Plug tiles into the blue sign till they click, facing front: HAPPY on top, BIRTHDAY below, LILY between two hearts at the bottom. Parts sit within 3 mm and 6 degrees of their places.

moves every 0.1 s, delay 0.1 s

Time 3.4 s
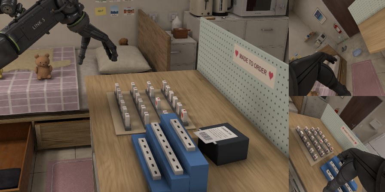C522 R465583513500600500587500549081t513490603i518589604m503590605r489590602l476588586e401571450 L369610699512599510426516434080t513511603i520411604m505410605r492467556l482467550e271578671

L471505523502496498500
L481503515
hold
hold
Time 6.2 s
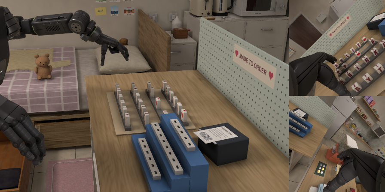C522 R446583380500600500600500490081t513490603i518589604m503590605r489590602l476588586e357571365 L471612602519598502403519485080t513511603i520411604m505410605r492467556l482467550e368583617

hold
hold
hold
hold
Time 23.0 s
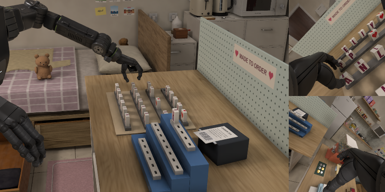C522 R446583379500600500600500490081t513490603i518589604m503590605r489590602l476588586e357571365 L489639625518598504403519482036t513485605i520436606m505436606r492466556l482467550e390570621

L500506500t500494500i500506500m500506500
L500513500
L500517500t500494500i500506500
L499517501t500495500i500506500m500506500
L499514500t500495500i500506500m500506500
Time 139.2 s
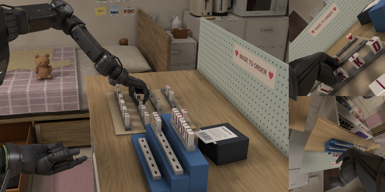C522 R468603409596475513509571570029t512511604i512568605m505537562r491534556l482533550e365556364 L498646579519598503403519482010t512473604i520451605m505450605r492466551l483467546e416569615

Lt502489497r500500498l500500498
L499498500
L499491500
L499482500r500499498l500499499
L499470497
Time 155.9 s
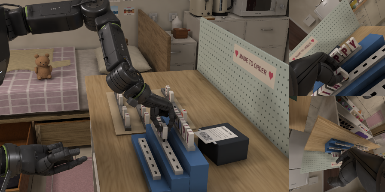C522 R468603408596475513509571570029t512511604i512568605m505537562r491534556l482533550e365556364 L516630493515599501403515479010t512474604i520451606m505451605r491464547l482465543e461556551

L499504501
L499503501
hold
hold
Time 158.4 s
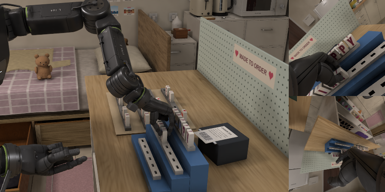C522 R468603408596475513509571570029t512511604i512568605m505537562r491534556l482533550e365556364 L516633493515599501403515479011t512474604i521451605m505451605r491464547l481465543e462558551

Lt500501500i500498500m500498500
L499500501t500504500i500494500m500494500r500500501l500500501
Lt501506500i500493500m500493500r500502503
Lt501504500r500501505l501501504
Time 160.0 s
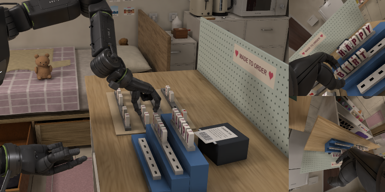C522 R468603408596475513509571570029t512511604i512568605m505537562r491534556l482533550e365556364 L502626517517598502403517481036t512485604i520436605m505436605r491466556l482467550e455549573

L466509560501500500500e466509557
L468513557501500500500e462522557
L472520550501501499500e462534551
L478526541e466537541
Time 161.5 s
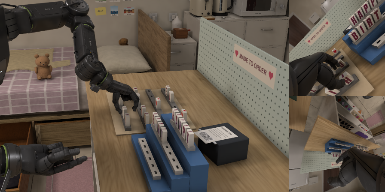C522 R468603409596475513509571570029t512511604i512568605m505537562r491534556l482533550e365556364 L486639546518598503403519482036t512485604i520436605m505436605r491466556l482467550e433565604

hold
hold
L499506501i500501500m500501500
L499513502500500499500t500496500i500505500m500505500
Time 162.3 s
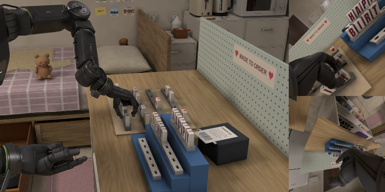C522 R468603409596475513509571570029t512511604i512568605m505537562r491534556l482533550e365556364 L486645546519598503403519482027t512481604i520442605m505441605r491466556l482467550e434569603

Lt500497500i500505500m500505500
L499502500t500497500i500505500m500505500
Lt500497500i500505500m500505500
Lt500496500i500505500m500505500
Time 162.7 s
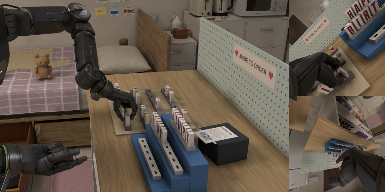C522 R468603409596475513509571570029t512511604i512568605m505537562r491534556l482533550e365556364 L486647546519598503404519482018t513478604i520448605m505447605r491466556l482467550e434571603

Lt500496500i500505500m500505500
Lt500496500i500506500m500505500
Lt500501500i500503500m500501500
Lt501495499i499502499m500502499r500500499
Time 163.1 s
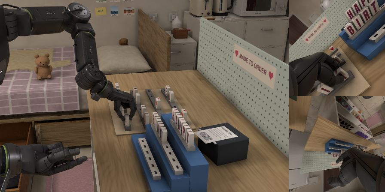C522 R468603409596475513509571570029t512511604i512568605m505537562r491534556l482533550e365556364 L486647546519598503404519482011t512476605i520452606m505452606r491466556l482467550e434571603

L499495501t501490498i499503498m500503498r500500497l501500498
L499487501t501486496i499504497m500505497
L500476499i499505498
L501466496i499507498m499506497r500500498l501500498
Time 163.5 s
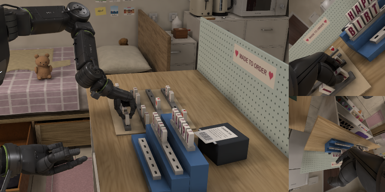C522 R468603409596475513509571570029t512511604i512568605m505537562r491534556l482533550e365556364 L486644546519598503404519482010t513475604i520452605m506452605r491466553l482467548e434570604

L503462489500500501500r500500498e503483499
L507463480r500500498l500500498e512481490
L511470468r500500498l500500498e525484477
L516480455500500501500e537488462
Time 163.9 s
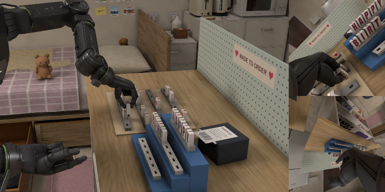C522 R468603409596475513509571570029t512511604i512568605m505537562r491534556l482533550e365556364 L488632541518598503403519482009t512475604i521453605m505452605r492466551l482467546e434565604

L519487446500499501500m500506498r500500498l500500498e543488451
L521491440e545478438
L522493439e541471430
L522493439500500501500t502487497r500499498l500499499e533472430
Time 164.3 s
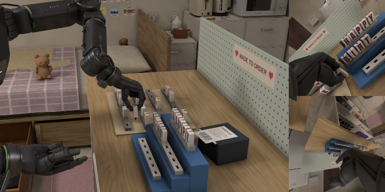C522 R468603409596475513509571570029t512511604i512568605m505537562r491534556l482533550e365556364 L495628523517599503403517481009t512475604i521453605m505452605r492466549l482467544e448560589

L522493440e525476432
L521493440e519484432
L522494441499499500500e514492437
L524495444e510501443
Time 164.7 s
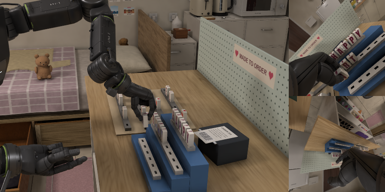C522 R468603408596475513509571570029t512511604i512568605m505537562r491534556l482533550e365556364 L503626502516599504403516481009t513475605i521453605m505452605r492465548l482466543e458551565

L526498451499500501500
L528501463499500501500
L526504477
L523506490
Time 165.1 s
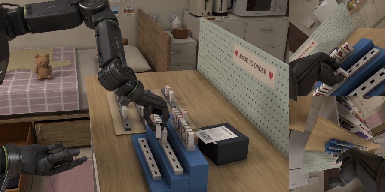C522 R468603408596475513509571570029t512511604i512568605m505537562r491534556l482533550e365556364 L512626486514599504403514480009t513475605i521453606m505452605r492465548l482466543e461553547

L516506498
L509503502
L503501502
hold
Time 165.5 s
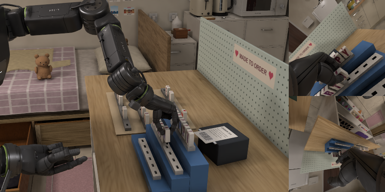C522 R468603408596475513509571570029t512511604i512568605m505537562r491534556l482533550e365556364 L518627484514599503403514480009t513475605i521453606m505452605r492465548l482466543e462556543

hold
L501502501500500502500
L502504502500500504500
L502505502
L500505501500500502500
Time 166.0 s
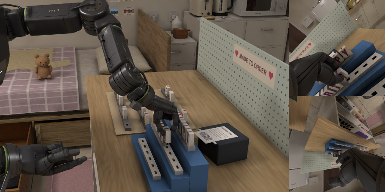C522 R468603408596475513509571570029t512511604i512568605m505537562r491534556l482533550e365556364 L518628484512599503403513480009t513475605i521453606m505452605r492465548l482466543e462557543

L499505501
L499504501
L499504502
L499504502
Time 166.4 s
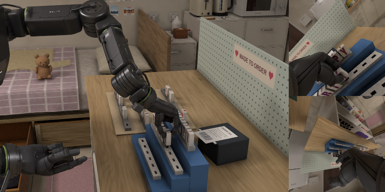C522 R468603408596475513509571570029t512511604i512568605m505537562r491534556l482533550e365556364 L519630484510599503403511480009t513475605i521453606m505452605r492465548l482466543e462558542

L499504502
L499503501
L499502501
hold
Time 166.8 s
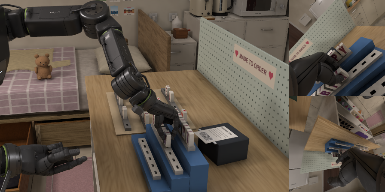C522 R468603408596475513509571570029t512511604i512568605m505537562r491534556l482533550e365556364 L518632484510599503403511480009t513475605i521453606m505453605r492465548l482466543e462559542

hold
hold
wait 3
L499499502
hold
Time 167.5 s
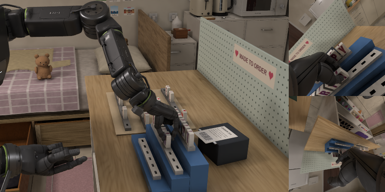C522 R468603408596475513509571570029t512511604i512568605m505537562r491534556l482533550e365556364 L518632484510599503403511480009t513475605i521453606m505453605r492465548l482466543e462560542

hold
hold
L499502501t502482493i497509496m500508496r500499500l500499500
L499506501t504467483i496517492m499515491r500499501l500500501
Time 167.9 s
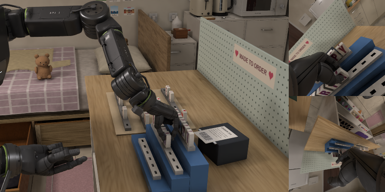C522 R468603408596475513509571570029t512511604i512568605m505537562r491534556l482533550e365556364 L518632484510599503403511480009t513475605i521453606m505453605r492465548l482466543e462560542

L499510501t507455468i494525486m498522485
L499513501t508454466i495526485m498523484r500499500l501500500
L500516502i496527485m497523485
L500518502t508455467i495527484m498524484r500499499l500499499
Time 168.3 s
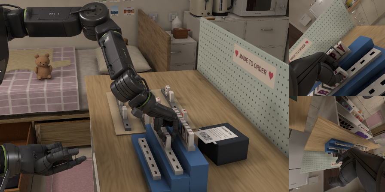C522 R467602408596475513509571570029t512511604i512568605m505537562r491534556l482533550e365556364 L518634484511599503403512480007t513472604i520453605m505453605r492464548l482465544e462561542

L500518502501500501500
L501516502
L501510502
L501503502
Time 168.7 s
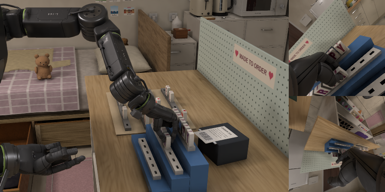C522 R467602408596475513509571570029t512511604i512568605m505537562r491534556l482533550e365556364 L518634484512599504403512480007t513472603i520453605m505453605r492464547l481465543e462562541

L501499502
L501496502
hold
hold
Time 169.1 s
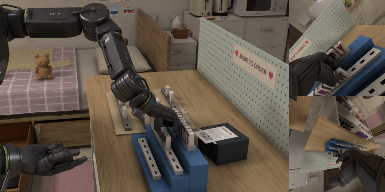C522 R468603408596475513509571570029t512511604i512568605m505537562r491534556l482533550e365556364 L518633484510599504403511480007t513473604i519453605m505453605r492464547l481465543e462561542

L500497502
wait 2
L500498502t503473488i497514494m499513493
L500499502t499500500i500501500m500501500
Lt500501500i501499500m500499500
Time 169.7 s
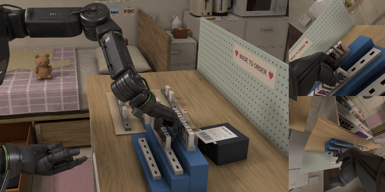C522 R468603408596475513509571570029t512511604i512568605m505537562r491534556l482533550e365556364 L518633484510599504403511480007t513473604i519453605m505453605r492464547l481465543e462561542

Lt500501500i501498500m500498500
Lt500500499i500498499m500498499
Lt500501499i500497500m500497500
Lt500505499i500491500m500492500r500502502l500502502
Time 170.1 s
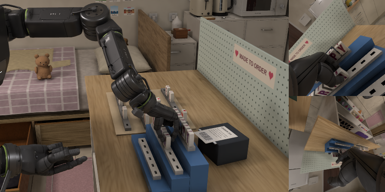C522 R468603408596475513509571570029t512511604i512568605m505537562r491534556l482533550e365556364 L518633484510599504403511480013t513477604i519451605m505451605r492464547l481465543e462561542

Lt500505500i501492500m500491500r500501503l500501503
Lt500502501m500490501r500502505l501502504
Lm500489501r500500504
L500492502t500504501i500493500m500483501r500500502l500500502
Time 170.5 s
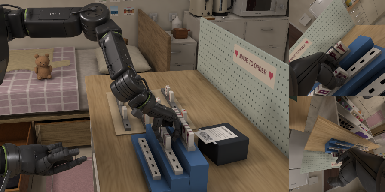C522 R467603408596475513509571570029t512511604i512568605m505537562r491534556l482533550e365556364 L518634484510599504403511480023t513481604i520443605m505448604r492465550l482466546e462561542

L498483502t500504500m500482500r500500502l500500502
L496477508m500483500
L493476516m500487500
L491481531500500499500r500500502l500500501e497481530
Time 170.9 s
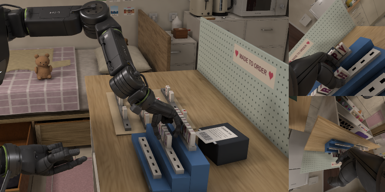C522 R468603408596475513509571570029t512511604i512568605m505537562r491534556l482533550e365556364 L517630484511599504403511480036t513484604i520437605m505435605r492466554l482467549e462559543

L490490546e495484541
L488497557500500498500m500497500e492488550
L487500564500500498500m500499500r500501501e488492557
L486502566m500500501e484494559
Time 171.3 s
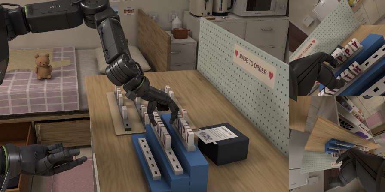C522 R468603408596475513509571570029t512511604i512568605m505537562r491534556l482533550e365556364 L514625497512599504403513480039t513485604i520436605m506430605r492466555l482467549e460553556

L486503567500501499500m500502501e480495558
L486504566500501499500m499502501e476498558
L486504565500501498500m500505500e473502555
L485507563m500505500e469512556
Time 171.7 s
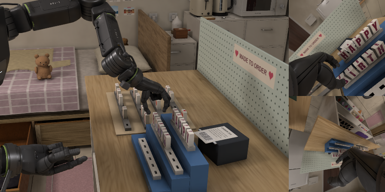C522 R468603409596475513509571570029t512511604i512568605m505537562r491534556l482533550e365556364 L510626519515599504403515481038t513485604i520436605m506431606r492467556l482467549e454552576

L485510562500500498500e465520555
L487516555e466527548
L490522547500500498500e471529536
L493526533e479529525
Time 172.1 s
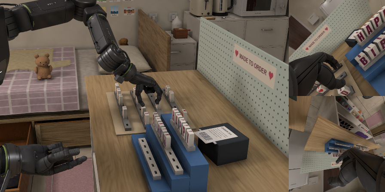C522 R468603409596475513509571570029t512511604i512568605m505537562r491534556l482533550e365556364 L505629540517598503403517482036t513485604i520436605m506436606r492467556l482467549e442557595

L495527521
L497520510500501499500
L498511504
L499503501500500499500
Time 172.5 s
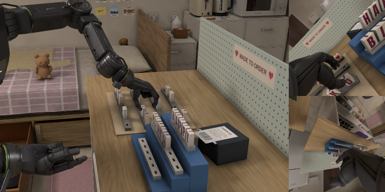C522 R468603409596475513509571570029t512511604i512568605m505537562r491534556l482533550e365556364 L503638549518598503403518482036t513485604i520436605m506436606r492467556l482467549e437565601

hold
hold
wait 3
L499500500
hold
